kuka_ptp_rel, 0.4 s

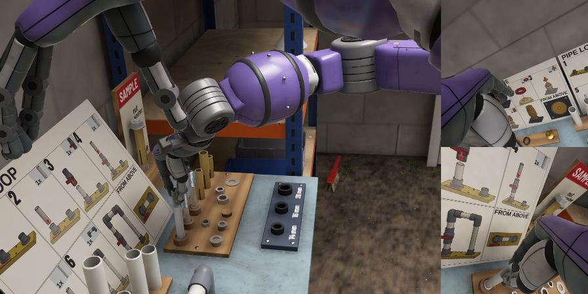R joints 99 59 -77 85 -135 84 -96, 586 -425 115, 0 0 -100, 56 -83 0, 3, tips 15 33 124, 16 58 126, 6 44 71, -10 40 63. L joints 141 11 -78 63 -104 94 -130, 603 4 448, 0 0 -100, -100 0 0, 96, tips 15 12 123, 21 -106 124, 4 -106 125, -13 -107 122. Torso joints 435. Base. Camera 527 356 597, -4 -89 -45, -99 8 -7

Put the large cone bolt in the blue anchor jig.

R: PTP_REL {A1 1.76, A2 0.71, A3 0.81, A4 0.95, A5 0.98, A6 2.02, A7 -1.35}
R: GRIP(0.0)
R: SET_thumb({thumb_x 0.9, thumb_y -1.3, thumb_z -0.2})
R: SET_middle({middle_x 0.0, middle_y 0.1, middle_z -2.7})
R: SET_ring({ring_x 0.0, ring_y 0.0, ring_z -2.7})
L: PTP_REL {A1 0.01, A2 0.08, A3 0.02, A4 0.16, A5 0.01, A6 0.04, A7 0.08}
